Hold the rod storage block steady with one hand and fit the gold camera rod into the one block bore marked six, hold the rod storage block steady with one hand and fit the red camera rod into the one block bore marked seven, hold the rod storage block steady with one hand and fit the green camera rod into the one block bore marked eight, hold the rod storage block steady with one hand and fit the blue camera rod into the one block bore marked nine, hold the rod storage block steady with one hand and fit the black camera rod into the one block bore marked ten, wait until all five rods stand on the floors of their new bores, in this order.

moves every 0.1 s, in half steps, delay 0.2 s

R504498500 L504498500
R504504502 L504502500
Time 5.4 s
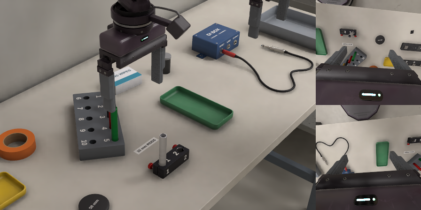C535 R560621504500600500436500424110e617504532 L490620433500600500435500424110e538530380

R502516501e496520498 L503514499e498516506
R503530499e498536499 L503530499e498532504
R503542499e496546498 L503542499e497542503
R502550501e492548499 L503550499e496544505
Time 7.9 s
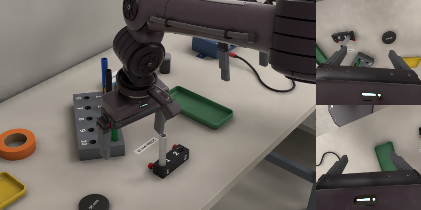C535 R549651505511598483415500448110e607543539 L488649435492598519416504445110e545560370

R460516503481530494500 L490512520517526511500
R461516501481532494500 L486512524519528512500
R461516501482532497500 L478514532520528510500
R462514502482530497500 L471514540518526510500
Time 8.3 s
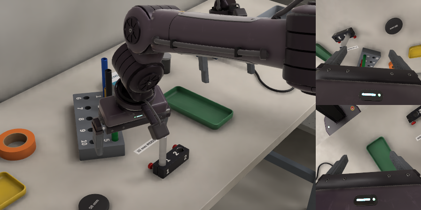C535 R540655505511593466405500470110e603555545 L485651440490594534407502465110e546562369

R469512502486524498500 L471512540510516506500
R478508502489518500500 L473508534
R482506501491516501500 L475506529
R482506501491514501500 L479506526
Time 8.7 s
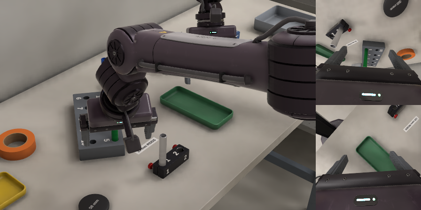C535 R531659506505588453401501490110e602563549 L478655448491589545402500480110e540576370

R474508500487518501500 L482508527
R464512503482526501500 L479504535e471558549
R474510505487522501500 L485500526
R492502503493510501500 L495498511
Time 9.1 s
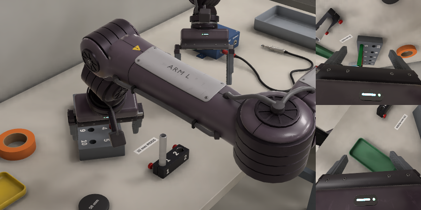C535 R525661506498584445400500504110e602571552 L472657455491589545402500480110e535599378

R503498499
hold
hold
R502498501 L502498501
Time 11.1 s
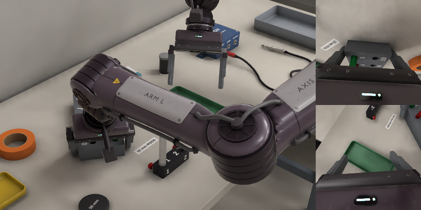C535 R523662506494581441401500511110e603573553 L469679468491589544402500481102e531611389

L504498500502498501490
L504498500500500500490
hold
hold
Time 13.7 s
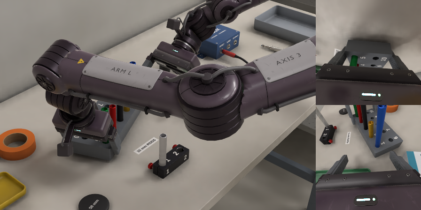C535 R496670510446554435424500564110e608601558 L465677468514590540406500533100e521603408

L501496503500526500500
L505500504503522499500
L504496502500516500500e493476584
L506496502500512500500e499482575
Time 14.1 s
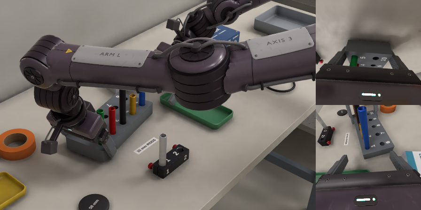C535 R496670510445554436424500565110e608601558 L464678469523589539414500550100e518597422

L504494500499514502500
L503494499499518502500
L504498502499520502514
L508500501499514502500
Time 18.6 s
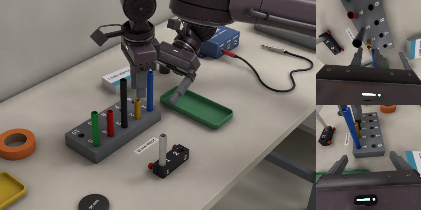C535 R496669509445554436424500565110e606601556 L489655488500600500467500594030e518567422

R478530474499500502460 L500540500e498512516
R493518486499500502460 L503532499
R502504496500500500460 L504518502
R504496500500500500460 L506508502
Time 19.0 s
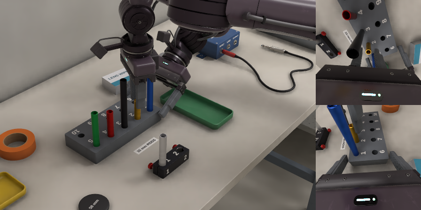C535 R490676502446553435423500564110e601606545 L489664488501600500466500594030e517570424

R504496500500500500490 L504502500
R504496500500500500490
R504496500500500500490 L503498499500500500470
hold
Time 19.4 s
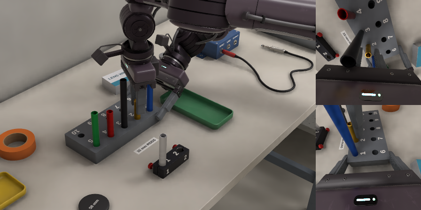C535 R490676502445553435423500564100e601606545 L489666489500600500466500594030e517571424

hold
hold
hold
hold
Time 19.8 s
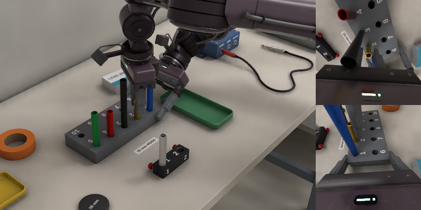C535 R490676502445553435423500564100e601606545 L489666489500600500466500594015e517571424

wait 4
R506494500
hold
hold
L504484500
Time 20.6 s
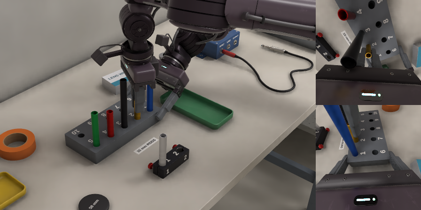C535 R490676502445553435424500564100e601606545 L489666489501600500466500594014e517571424

L504468500
L504456500500500500500
L504456502
L500472520506500500500
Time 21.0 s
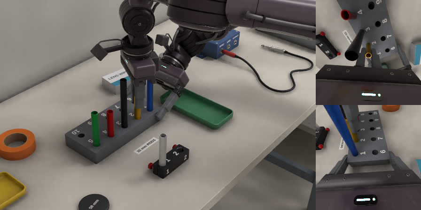C535 R490676502446553435423500564100e601606545 L489660489501600500466500594014e517569423

L497490540514500502500
L496500550519500501500
L497502555521500502500
L499504545516500502500
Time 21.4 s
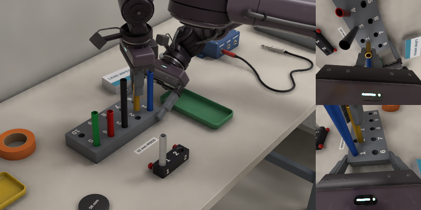C535 R490676502445553435423500564100e601606545 L488657496500600509466492594014e517569424

L499506530512500503500
L501508513506500500500
L504508502
L503504497
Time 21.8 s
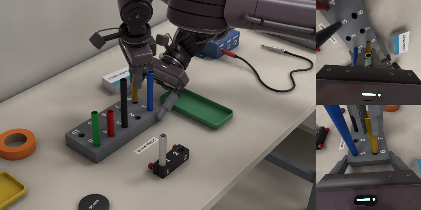C535 R490676502446553435423500564100e601606545 L487659503499598518466483592014e517571424

L504502495497500501500
L504502500489500500500
L504502506479500498500
L502502510475500498500
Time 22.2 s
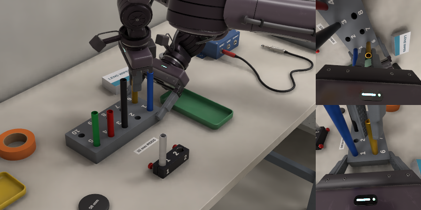C535 R490676502445553435424500564100e601606545 L487660503499599515466486593014e517571427

L502504510478500500500
L504506506489500500500
L504504500
R505494498
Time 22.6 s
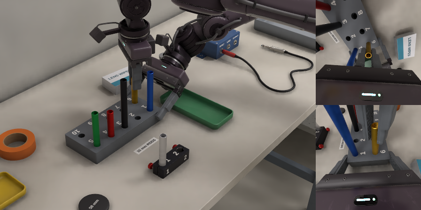C535 R490676502446553435423500564100e601606545 L487661505501600500466500594014e519571440

hold
hold
L504500502
hold
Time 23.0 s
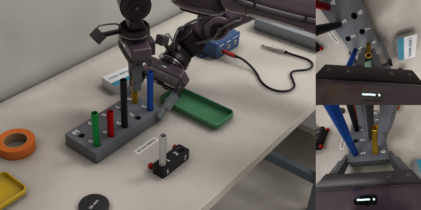C535 R490676502446553435423500564100e601606545 L487662505501600501466500594014e519571440

L504498500
L504506500
L504516500
L504518500
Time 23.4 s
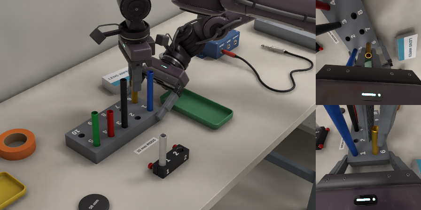C535 R490676502446553435423500564100e601606545 L487663505501600501466500594014e519571441

L504512500500500500516
L504506500
hold
hold
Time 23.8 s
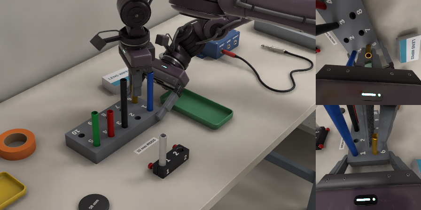C535 R490676502445553435423500564100e601606545 L487666505501600501466500594014e518573441

hold
hold
L499494497
L479478489
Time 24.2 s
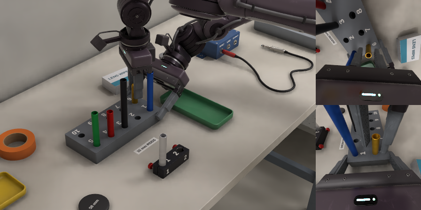C535 R490676502446553435423500564100e601606545 L487666505501600501466500594030e518573441

L455462477
L444450457e504476502
L445444438
L465444418499500502500
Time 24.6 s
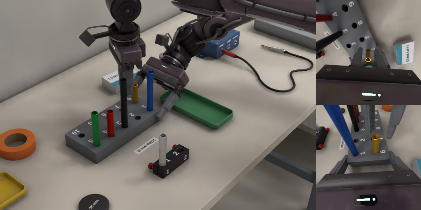C535 R490676502446553435423500564100e601606545 L478659500501600501466500594030e519569440

L488454404
L498462406
L501476414
L507516440
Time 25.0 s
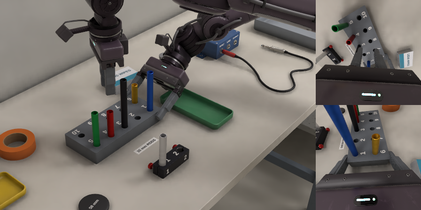C535 R490676502446553435423500564100e601606545 L472649480500600501466499594030e518564423

L514552467
L514558486
L514548497
L511526500
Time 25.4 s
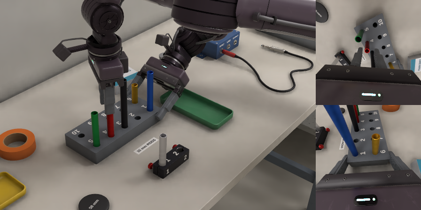C535 R490676502446553435423500564100e601606545 L474657471500600500466500594030e518568415

hold
hold
L504496502500500500470
hold
L504498500
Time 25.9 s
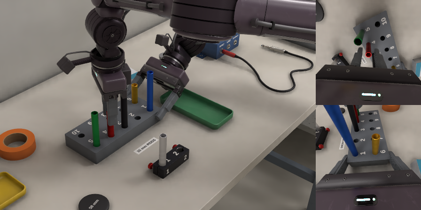C535 R490676502446553435423500564100e601606545 L475661471500600500466500594030e518569415

hold
hold
hold
hold
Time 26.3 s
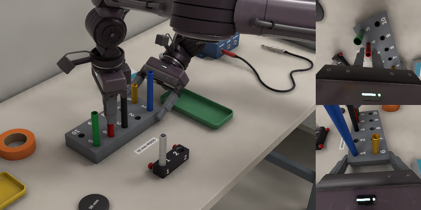C535 R490676502446553435423500564100e601606545 L475661472501600500466500594014e518569415

hold
L504482500
L504468500
L504458500e503480508
L503456503
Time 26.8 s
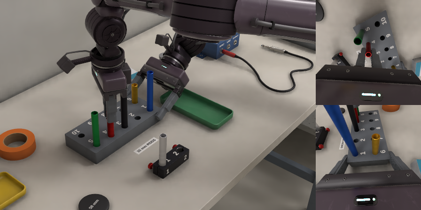C535 R490676502446553435423500564100e601606545 L475659472501600500466500594014e518568414

L498470525502500501500
L495488548506500500500
L496494568511500500500
L501496572514500502500
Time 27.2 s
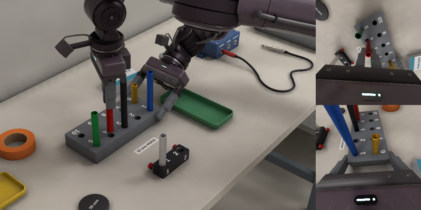C535 R490676502445553435424500564100e601606545 L474652475500600502466499594014e518565418

L513502562516500502500
L527506546518500503500
L535506532514500502500
L535506521509500499500
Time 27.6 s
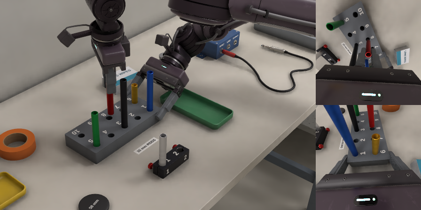C535 R490676502446553435423500564100e601606545 L475653490500599512466488593014e518567420

L523508512504500500500
L510508502
L504504495
L503502493498500499500
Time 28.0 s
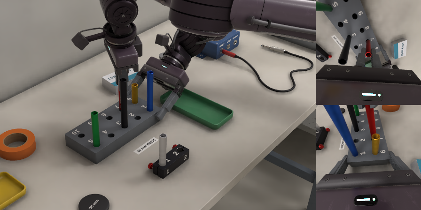C535 R490676502446553435423500564100e601606545 L480655494499598518466483593014e518569418

L504502502489500500500
L504502510478500500500
L503500514475500498500
L503502514479500498500
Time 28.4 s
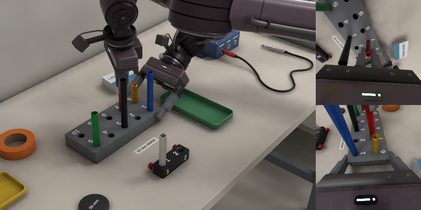C535 R490676502445553435424500564100e601606545 L480655494499599513466487593014e517568425

L503506508487500499500
L504504502
L504500500
hold
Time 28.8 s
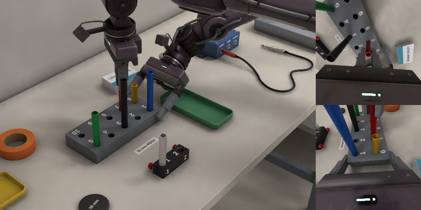C535 R490676502446553435423500564100e601606545 L479657496501600500466501594014e518568435

hold
hold
L504508500
L505518498
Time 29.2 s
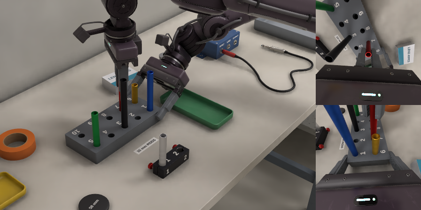C535 R490676502446553435423500564100e601606545 L479657496501600500466500594014e518568436

L505518498
L504514500500500500516
hold
hold
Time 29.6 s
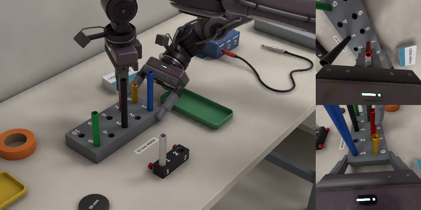C535 R490676502446553435423500564100e601606545 L479661496501600500466500594014e518570436

hold
hold
hold
L502496496
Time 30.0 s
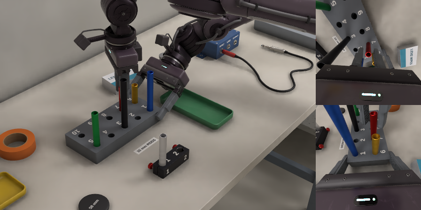C535 R490676502446553435423500564100e601606545 L480661496501600500466500594030e518570436

L490484494
L479472487e505484513
L472462473e505480504
L472456458499500502500
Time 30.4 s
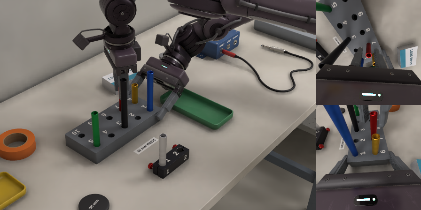C535 R490676502446553435423500564100e601606545 L477659495501600500466500594030e518568436

L481462440
L494470426
L502472421
L504472424
